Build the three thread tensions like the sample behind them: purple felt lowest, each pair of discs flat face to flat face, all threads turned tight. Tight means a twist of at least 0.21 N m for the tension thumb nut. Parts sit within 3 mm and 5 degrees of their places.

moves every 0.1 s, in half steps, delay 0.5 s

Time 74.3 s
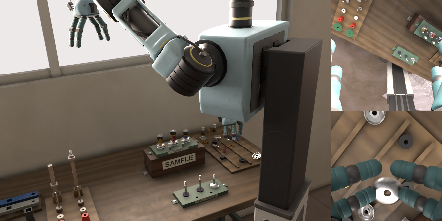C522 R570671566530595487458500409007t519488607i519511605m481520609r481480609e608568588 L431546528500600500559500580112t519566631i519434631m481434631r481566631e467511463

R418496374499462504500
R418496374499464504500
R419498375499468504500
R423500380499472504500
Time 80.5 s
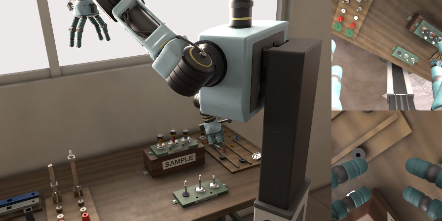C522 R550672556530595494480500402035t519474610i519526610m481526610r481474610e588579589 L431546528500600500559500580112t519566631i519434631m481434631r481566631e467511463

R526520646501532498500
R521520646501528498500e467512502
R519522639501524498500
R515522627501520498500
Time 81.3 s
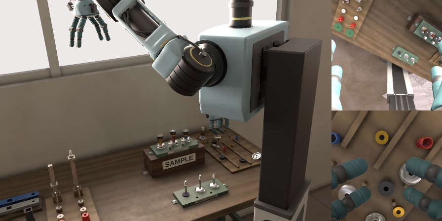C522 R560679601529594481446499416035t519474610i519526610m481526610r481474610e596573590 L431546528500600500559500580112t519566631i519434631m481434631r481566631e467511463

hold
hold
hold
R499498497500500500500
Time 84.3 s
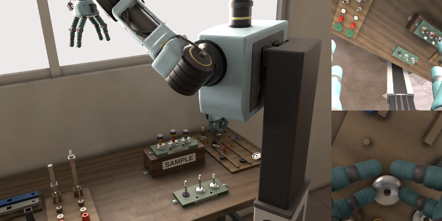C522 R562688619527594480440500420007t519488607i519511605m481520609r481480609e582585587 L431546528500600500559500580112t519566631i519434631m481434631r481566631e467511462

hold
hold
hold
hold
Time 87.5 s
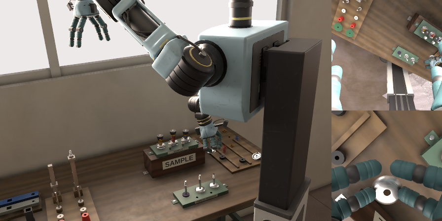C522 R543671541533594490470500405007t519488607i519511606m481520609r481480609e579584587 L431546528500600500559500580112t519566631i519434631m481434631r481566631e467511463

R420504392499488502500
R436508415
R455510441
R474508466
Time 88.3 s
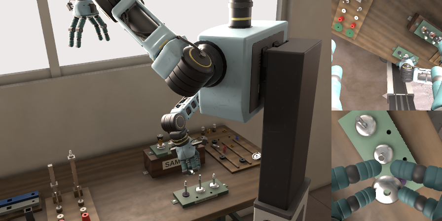C522 R518672504535594496487500401007t519488607i519511606m481520609r481480609e544597563 L431546527500600500559500580112t519566631i519434631m481434631r481566631e467511463

hold
hold
R502500501
R503502502
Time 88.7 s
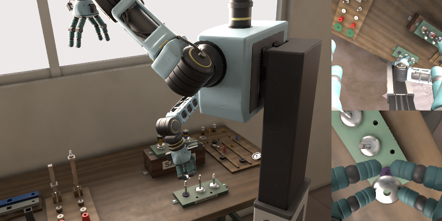C522 R515673500534594496488500401007t519488607i519511606m481520609r481480609e541598559 L431546527500600500559500580112t519566631i519434631m481434631r481566631e467511463

hold
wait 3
R503510499500498507500
R504522498500498514500
R504528498502500516500
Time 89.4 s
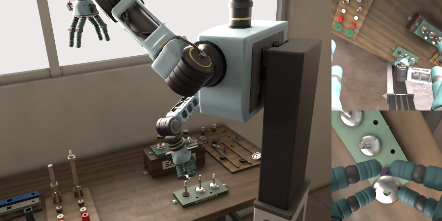C522 R515673500534594496488500401007t519488607i519511606m481520609r481480609e542598559 L431546527500600500559500580112t519566631i519434631m481434631r481566631e467511463

R504530498
R503536499
R503548499
R503560499
R503566499e499516473
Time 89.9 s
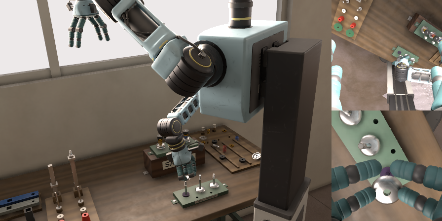C522 R515675500532595496488500401007t519488607i519511606m481520609r481480609e542599559 L431546527500600500559500580112t519566631i519434631m481434631r481566631e467511463

R502560501
R500548500
R500530500t500497501i500504501m500495497r500505497
Rt500491503i500510504m500501500r500499500
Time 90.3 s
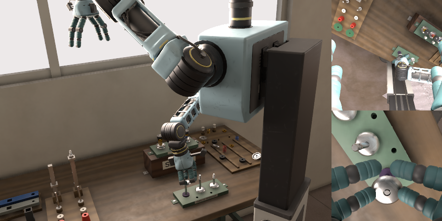C522 R515680500528596496488500401007t519488607i519511606m481520609r481480609e544600558 L431546527500600500559500580112t519566631i519434631m481434631r481566631e467511463

Rt500487504i500514505m500505501r500495501
Rm500506501r500494501
Rt500494501i500508502
hold
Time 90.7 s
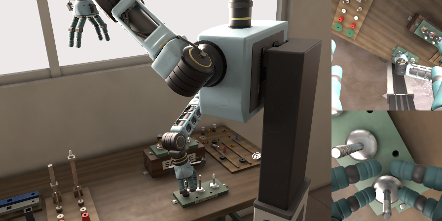C522 R515690500528596497488500401007t519488607i519511606m481520609r481480609e544603554 L431546527500600500559500580112t519566631i519434631m481434631r481566631e467511463

Ri500502500
hold
hold
R503484499
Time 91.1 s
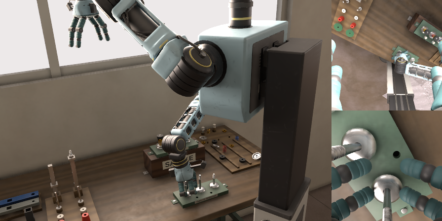C522 R515692500527596496488500401029t519477610i519522610m481523610r481477610e544603553 L431546527500600500559500580112t519566631i519434631m481434631r481566631e467511463

R503466499
R503438499
R503420499
R506420502
R517430507
R544450520502500497500
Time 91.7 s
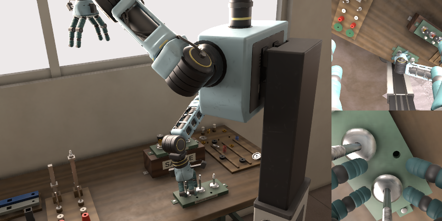C522 R515692500527596496488500401035t519474610i519526610m481526610r481474610e544603554 L431546527500600500559500580112t519566631i519434631m481434631r481566631e467511463

R575468535504502493500
R603482551505506492500
R618490561508508488500e564484566
R626496566509510487500
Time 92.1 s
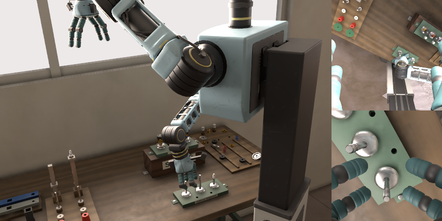C522 R515681500527596496488500401035t519474610i519526610m481526610r481474610e544600558 L431546527500600500559500580112t519566631i519434631m481434631r481566631e467511463

R629500570510510485500
R627504572513512484500
R625504575514512483500
R623506579512514482500
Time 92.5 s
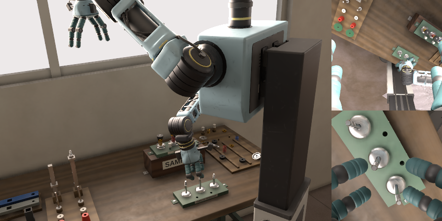C522 R524675505529596498487501401035t519474610i519526610m481526610r481474610e549598566 L431546527500600500559500580112t519566631i519434631m481434631r481566631e467511463

R621506582513514480500
R618506587512514482500
R615506590510512481500
R612506593510512481500e583452531
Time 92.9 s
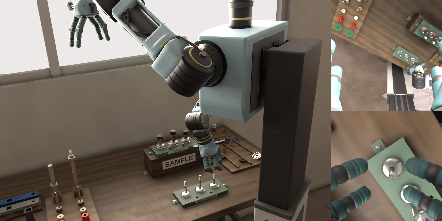C522 R543674515535594500482507402035t519474610i519526610m481526610r481474610e561595576 L431546528500600500559500580112t519566631i519434631m481434631r481566631e467511463

R608506595510512481500e579448526
R605508598509512482500
R602508600509510482500
R597512597509508487500
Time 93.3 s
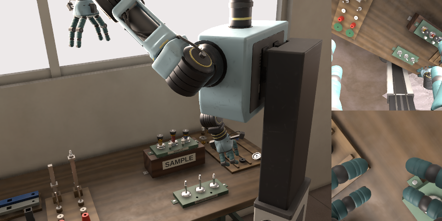C522 R562675528543590503476515404035t519474610i519526610m481526610r481474610e575591583 L431546528500600500559500580112t519566631i519434631m481434631r481566631e467511463

R587514590508508488500
R566516570
R545516549503502495500
R526510526
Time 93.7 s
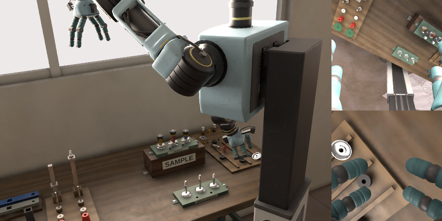C522 R579677543552585504471523407035t519474610i519526610m481526610r481474610e588583587 L431546528500600500559500580112t519566631i519434631m481434631r481566631e467511463

hold
hold
hold
R501500498
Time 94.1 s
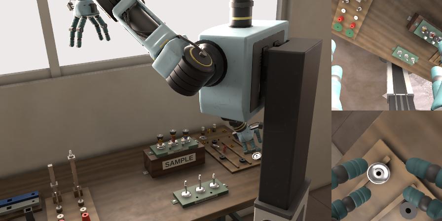C522 R593679558558581505468528409035t519474610i519526610m481526610r481474610e599576588 L431546528500600500559500580112t519566631i519434631m481434631r481566631e467511463

hold
R499502497
R504514498501498498500
R508528498503496499500
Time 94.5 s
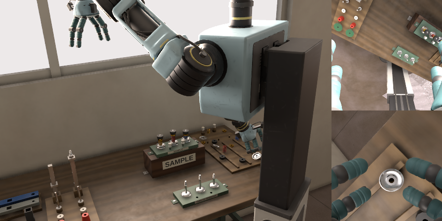C522 R596680561559581505469529409035t519474610i519526610m481526610r481474610e600576588 L431546528500600500559500580112t519566631i519434631m481434631r481566631e467511463

R512544500503492499500
R513552502503492499500
R512550500
R509540501
hold
R503512499500502500500t500504499i500496499m500495499r500505499
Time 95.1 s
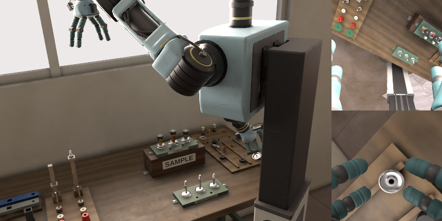C522 R597682561559580506470529409035t519474610i519526610m481526610r481474610e599577588 L431546528500600500559500580112t519566631i519434631m481434631r481566631e467511463

Rt500511499i500490499m500489499r500511499
R499500497500504500500i500490499
R499500497502504501500t500506499i500494499m500503500r500497500
R502502497500504500500t500500499i500499499m500499498r500502498
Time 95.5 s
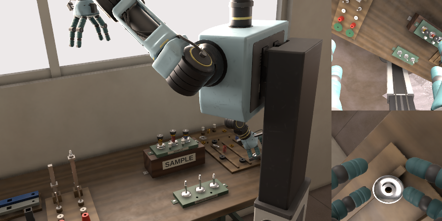C522 R599690562559580509473530409035t519474610i519526610m481526610r481474610e596582587 L431546528500600500559500580112t519566631i519434631m481434631r481566631e467511463

R504502498500504500500t500500499i500498498m500496497r500505497
R503498499500504500500t500503498i500495497m500491496r500509496
R499490497500504500500t500504498i500494497r500509496
R499478497t500504498m500491496r500510495
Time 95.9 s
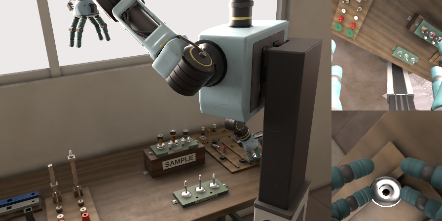C522 R599691562559580508472530409020t519483609i519519610m481521610r481478610e595583586 L431546528500600500559500580112t519566631i519434631m481434631r481566631e467511463

R498458496r500510495e512472510
R498442496m500490495
R498442496
R498452496
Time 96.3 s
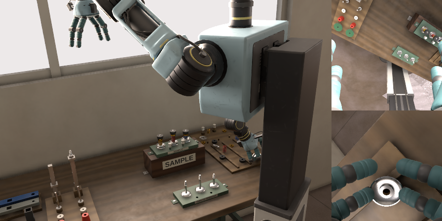C522 R599691562559580507470530410015t519484608i519516608m481521609r481478609e596583586 L431546528500600500559500580112t519566631i519434631m481434631r481566631e467511463

R502470497
R502484497
hold
hold
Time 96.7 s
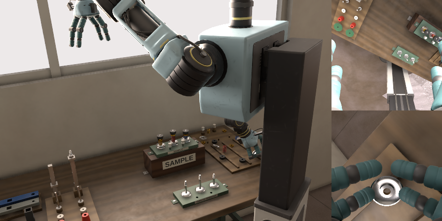C522 R598686562559580506469530410007t519488606i519512606m481521610r481479610e598579587 L431546528500600500559500580112t519566631i519434631m481434631r481566631e467511463

R499498497
hold
hold
hold
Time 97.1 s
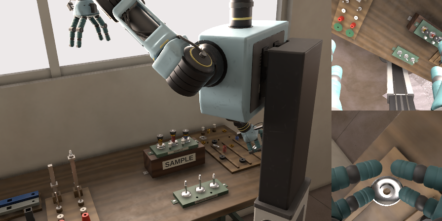C522 R598680562559580506469530410007t519488606i519511606m481521610r481479610e601575588 L431546528500600500559500580112t519566631i519434631m481434631r481566631e467511463

R499498497
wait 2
R497484493
R491470489
R471456471498500503500
R451450454498500506500
R428458431495500511500
R414468417492500516500
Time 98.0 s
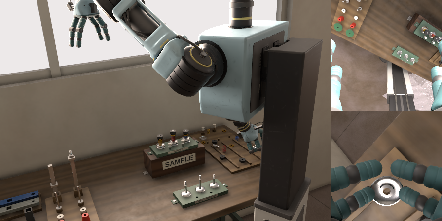C522 R598680561559580506469530410007t519488606i519511606m481521610r481479610e601575588 L431546528500600500559500580112t519566631i519434631m481434631r481566631e467511463

R405482409490500519500
R400490405487500523500e431536500
R399496402488500526500
R399500402488500526500
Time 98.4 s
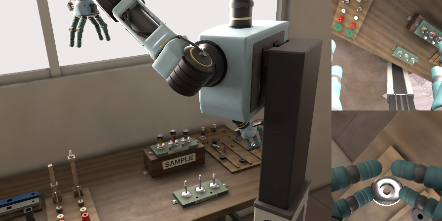C522 R595675558558581506468529410007t519488606i519511606m481521610r481479610e602574588 L431546528500600500559500580112t519566631i519434631m481434631r481566631e467511463

R397502401488500526500
R397504401486500524500
R397504401486500524500
R398506404486500524500
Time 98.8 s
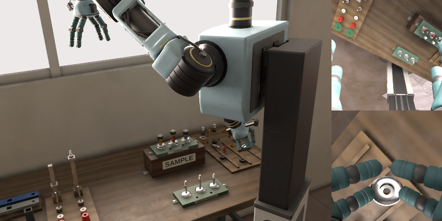C522 R580671545550586502466522409007t519488606i519511606m481521610r481479610e594578589 L431546528500600500559500580112t519566631i519434631m481434631r481566631e467511463

R405508409488502521500
R414512417491502518500
R433514434e441528466
R453516455
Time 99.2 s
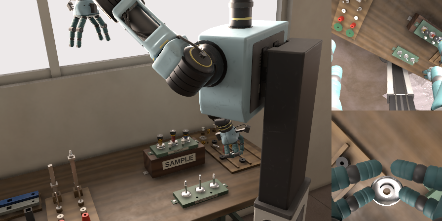C522 R564672531539592497464512407007t519488606i519511606m481521610r481479610e582585587 L431546528500600500559500580112t519566631i519434631m481434631r481566631e467511463

R474512474498500503500
hold
hold
hold
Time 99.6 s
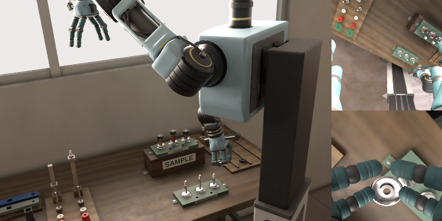C522 R549673517529595491463502407007t519488606i519511606m481521610r481479610e571593581 L431546528500600500559500580112t519566631i519434631m481434631r481566631e467511463

hold
hold
hold
hold
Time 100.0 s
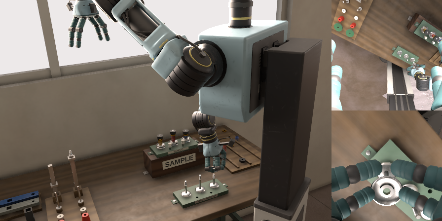C522 R543675511526596490463500407007t519488606i519511606m481521610r481479610e565595577 L431546527500600500559500580112t519566631i519434631m481434631r481566631e467511463

R502500501
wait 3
R503510499
R504520501
R504526501
R503526499
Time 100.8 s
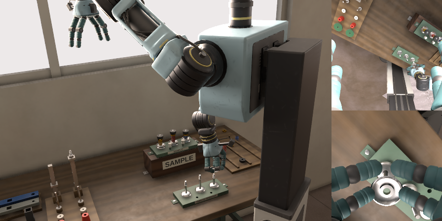C522 R542675511526596489463500407007t519488606i519511606m481521610r481479610e565595577 L431546528500600500559500580112t519566631i519434631m481434631r481566631e467511463

R501530498499500502500
R501538498
R501548498
R501554498
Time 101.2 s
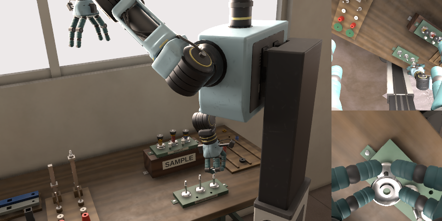C522 R543677511526596489463500407007t519488606i519511606m481521610r481479610e565596577 L431546528500600500559500580112t519566631i519434631m481434631r481566631e467511463

R501550498
R501540498
R501524498t500497502i500503501m500494497r500507497
R503512499t500491503i500509503m500500499r500500499
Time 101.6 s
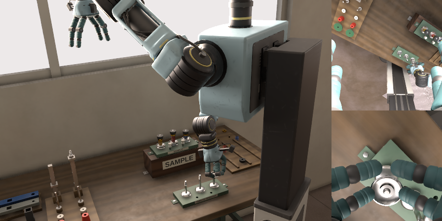C522 R543682511526596489463499407007t519488606i519511606m481521610r481479610e565597576 L431546528500600500559500580112t519566631i519434631m481434631r481566631e467511463

Rt500487503i500514504m500504500r500496500
Rt500489502m500505500r500495500
Rm500505501r500495501
Rt500497501
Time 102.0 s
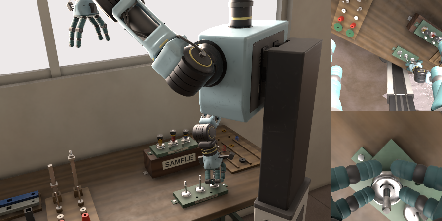C522 R543690511525596489463499407007t519488606i519511606m481521610r481479610e565600573 L431546528500600500559500580112t519566631i519434631m481434631r481566631e467511463

Rr500499501
hold
hold
R501482498
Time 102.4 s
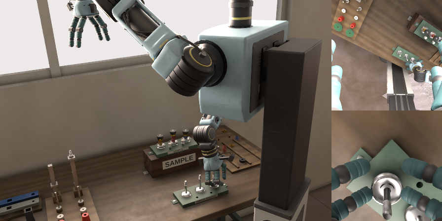C522 R543691511525596489463499407031t519476610i519523610m481524610r481476610e565600573 L431546528500600500559500580112t519566631i519434631m481434631r481566631e467511463

R502462501
R504434512
R507412529500502500500
R513404561501506498500
R518408589499510497500
R522424615499514497500
R523442632499518497500
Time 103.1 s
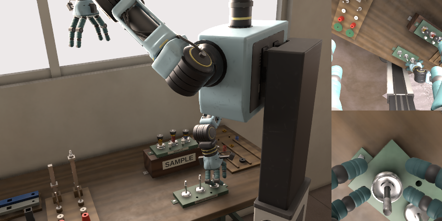C522 R543689511525596489463499407035t519474610i519525610m481526610r481474611e566600574 L431546528500600500559500580112t519566631i519434631m481434631r481566631e467511463

R520458640499520497500
R519472646501522496500
R515482649501524496500
R511492651499526494500
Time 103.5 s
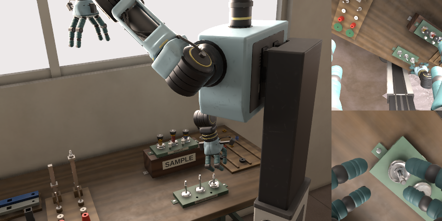C522 R544675519525596488461499408035t519474610i519525610m481526610r481474611e571592582 L431546527500600500559500580112t519566631i519434631m481434631r481566631e467511463

R504498651499526497500e543454507
R501504651499526497500
R495508650499526497500
R490512649499526497500
